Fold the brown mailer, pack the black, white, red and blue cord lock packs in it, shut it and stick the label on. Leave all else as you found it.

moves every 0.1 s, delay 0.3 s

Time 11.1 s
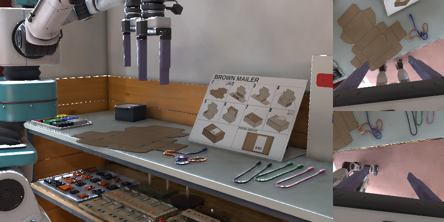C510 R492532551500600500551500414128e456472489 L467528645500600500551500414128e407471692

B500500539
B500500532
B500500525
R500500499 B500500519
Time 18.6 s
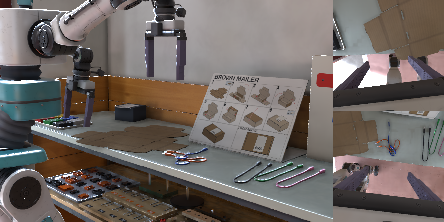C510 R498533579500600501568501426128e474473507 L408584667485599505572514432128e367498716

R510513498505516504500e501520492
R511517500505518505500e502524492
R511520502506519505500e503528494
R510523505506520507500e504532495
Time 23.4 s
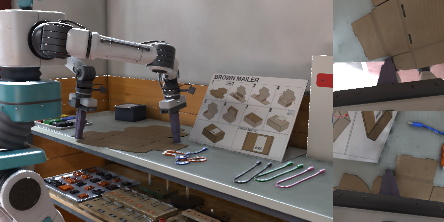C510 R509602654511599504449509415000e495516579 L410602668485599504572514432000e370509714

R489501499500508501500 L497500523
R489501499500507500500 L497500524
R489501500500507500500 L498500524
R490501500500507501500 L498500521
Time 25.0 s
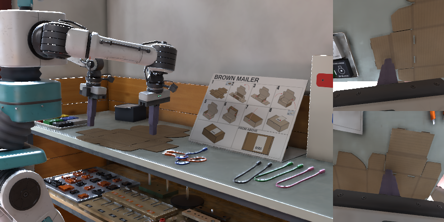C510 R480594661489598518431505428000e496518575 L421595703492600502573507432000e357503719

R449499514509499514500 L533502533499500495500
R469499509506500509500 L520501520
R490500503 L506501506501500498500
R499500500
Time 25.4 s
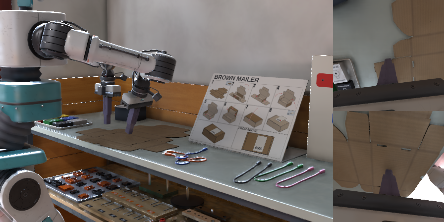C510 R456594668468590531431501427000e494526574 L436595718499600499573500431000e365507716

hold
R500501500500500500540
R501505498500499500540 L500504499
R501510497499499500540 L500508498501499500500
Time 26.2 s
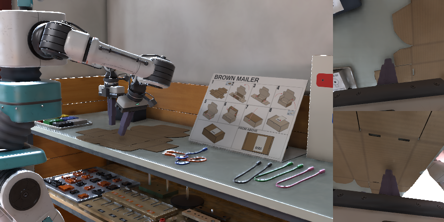C510 R453598668466588532432500427018e493528574 L438598719500600500573500432000e366508716

R498517496 L505507496
L508501494
L506497496502500499500
L504494497504500496500
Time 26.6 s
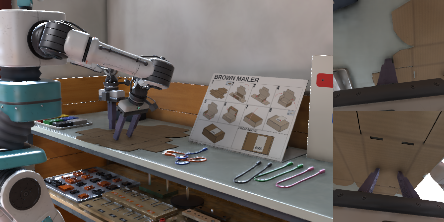C510 R454600669465588533432501427060e493529574 L439602717500600500573500432000e368510715

L505493497507500490500
L505493497510500485500
L505492497510500483500
L505491496508500483500
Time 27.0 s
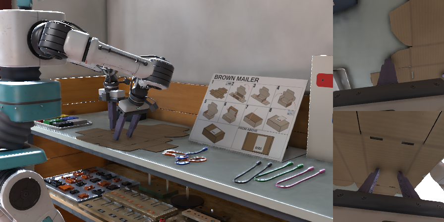C510 R454600669465588533432501427060e493529574 L439600717506599508573501432000e365508717

L509488492498499482500
L513484488487500482500e465499506
L519482483485501484500
L524484478488501488500
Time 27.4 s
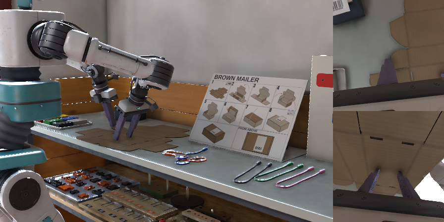C510 R454600668465588533432501427060e493529574 L440597716530593519574490433000e351507720

L526492475493501494500
L524499479
L523507480
L521514482
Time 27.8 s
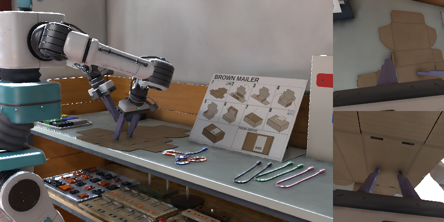C510 R454600668465588533432501427060e493529574 L449590708546589504569467436000e348507721

L517519486
L513521489
L508514494
hold
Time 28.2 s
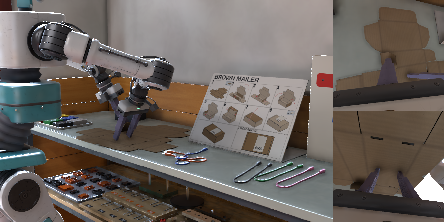C510 R454600668465588533432501427060e493529574 L457595700546589504569467436000e358511718

hold
L500501501
hold
hold
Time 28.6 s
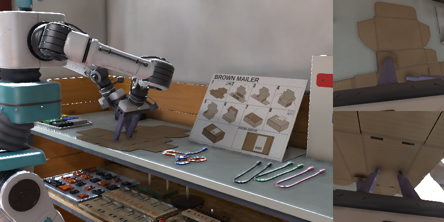C510 R454600668465588533432501427060e493529574 L459598698546588504569466436000e361513717

L500502501
L501503502
hold
hold
hold
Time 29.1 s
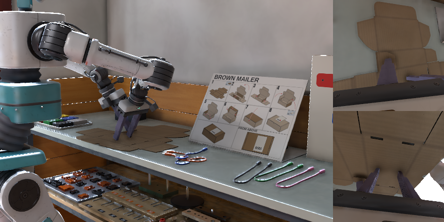C510 R454600668465588533432501427060e493529574 L459598698547588504569466436000e361513717

L497482501499501505500
L492464500499502511500
L482461496498503514500
L470470493498503515500
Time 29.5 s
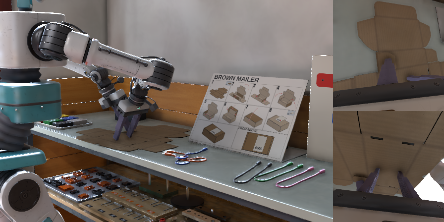C510 R454600668465588533432501427060e493529574 L459598698545589503569467436000e361511718

L456484491499503514500e488478503
L446498489500502513500e480486505
L444508487500501512500e479496505
L447514486500501511500e481500504
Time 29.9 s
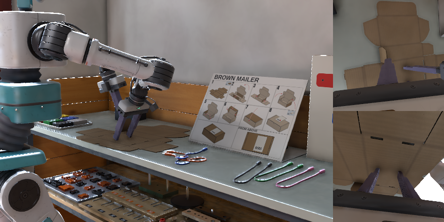C510 R454600668465588533432501427060e493529574 L449583696527596500572480434000e359500718

L451520486500500510500e484503503
L455523486500500508500e487506502
L457524486500500507500
L460523487500500507500
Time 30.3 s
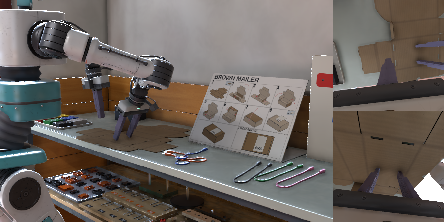C510 R454600668465588533432501427060e493529574 L424586690511599500573492432000e351500720

L475521492
L492517498499500502500
L500515500
L503513500
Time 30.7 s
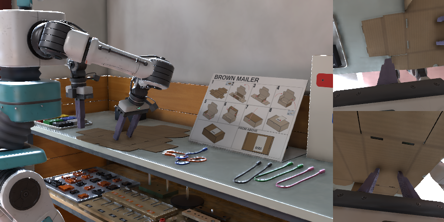C510 R454600668465588533432501427060e493529574 L406596684501600501573500432000e346503721

L505508496
L508501493501500500500
L507498494502500498500
L504495498504500495500
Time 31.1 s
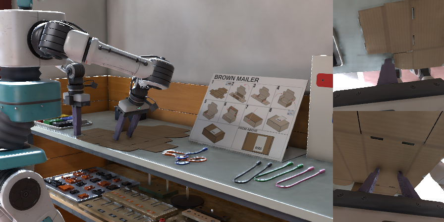C510 R454600668465588533432501427060e493529574 L406602684500600500573500432000e347506721

L505493498507500490500
L505493498509500486500
L505493497510500483500
L506492497508500482500
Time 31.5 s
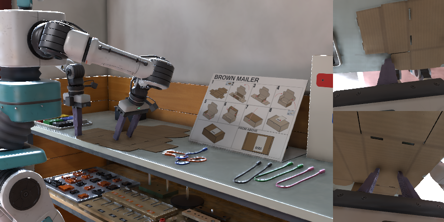C510 R454600668465588533432501427060e493529574 L407601682504600507574501432000e348506721

L509488493498500482500
L514483490488500482500e454497500
L520482484486500484500e465495500
L525484479488501488500
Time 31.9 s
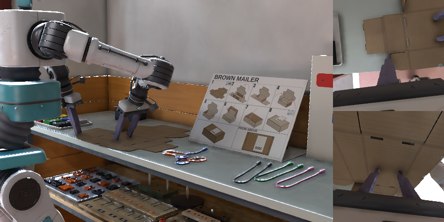C510 R454600668465588533432500427060e493529574 L407598682527594520573493432000e339509721

L524492480494500494500
L523498481
L523506481499500499500
L521513482
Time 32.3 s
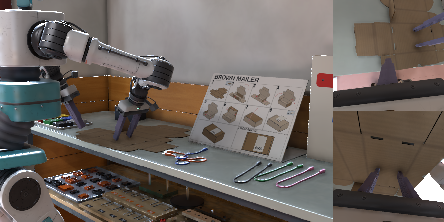C510 R454600668465588533432501427060e493529574 L415591675546589505569468436000e334508721

L517519485
L513521489
L507514495
hold
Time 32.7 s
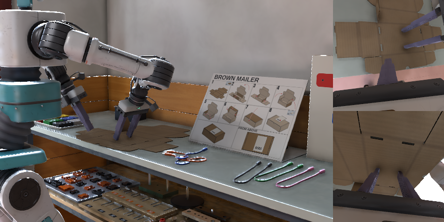C510 R454600668465588533432501427060e493529574 L425594666547588504569466436000e350514720

hold
hold
hold
hold
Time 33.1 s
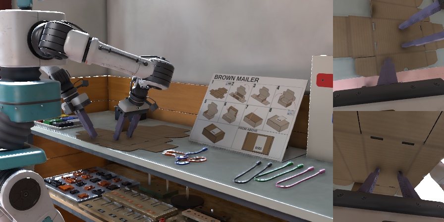C510 R454600668465588533432501427060e493529574 L427599664547588504569466436000e352517719

L501500501
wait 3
R497504497498500500460 L501482505499501506540
R497492495498498499460 L502464508498501511540e510458503
R501485488500490496460 L507463506493496512540
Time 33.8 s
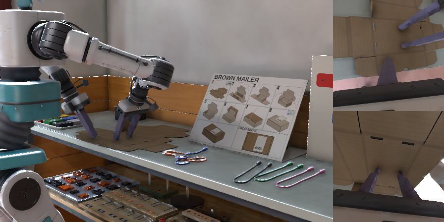C510 R454600668465588533432501427060e493529574 L427599664547588504569466436000e352517719

R507484481501483494460 L512473503488488511540
R509490475501477492462 L517489499483479509540
R511495472500474491500 L521503497481474506540
R512498471500473490500 L522510496481472505522
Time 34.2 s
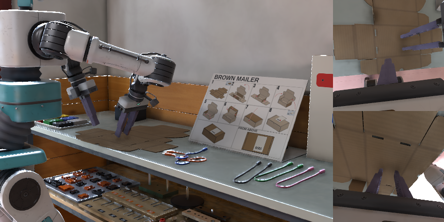C510 R455596664466590528440502420027e494526573 L429586667534594499576472442006e355504719

R512499470500472490500 L522510496482471504500
R513499470500472490500 L522510496482471504500
R513500470500472491500 L523509496482471504500e506513497
R512499471500472491500 L523509497482471504500
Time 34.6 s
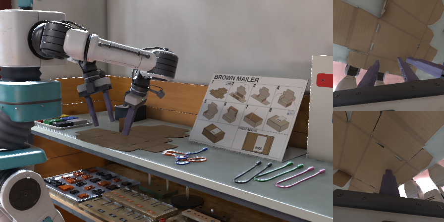C510 R460593650471595515482510402000e497521568 L440587665528594482595470492060e360509718

R513499471500472490500 L523509497482471504500
R513499471499472490500 L523509497481472504500
R513499471499473490500 L523510498482473504500
R513501472500473490500 L519516498486477503500
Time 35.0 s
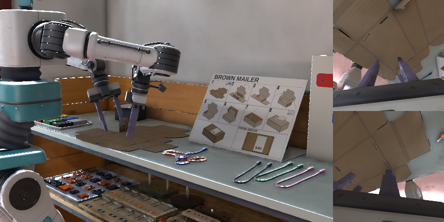C510 R466593637481598505526510404000e498517562 L450591663532589469589482541060e362515717

R513503475500475491500 L514521498490483502500
R510510480500480493500 L507523500495491501500
R507517485500485495500 L502522501
R503513492 L500515500
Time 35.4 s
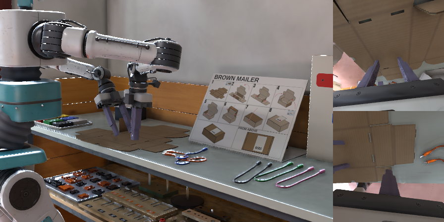C510 R472593625496600500563503423000e499514554 L459598662539584462570500572060e364524714

hold
R502502501499500500500
hold
R500500503500502501540 L498513499501501501460
